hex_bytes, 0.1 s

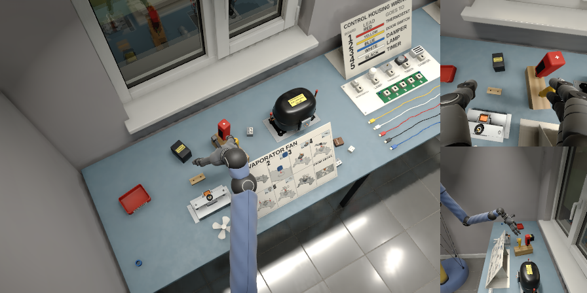R -86 1400 675, -33 80 50, 84 0 55, 144, tips 0 -86 177, 15 81 179, -15 81 179. Base. Camera 1642, -4 89 45, 100 4 0

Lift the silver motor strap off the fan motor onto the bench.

75473081B7EA76182A00C8007D87EA800800800800800800800800800
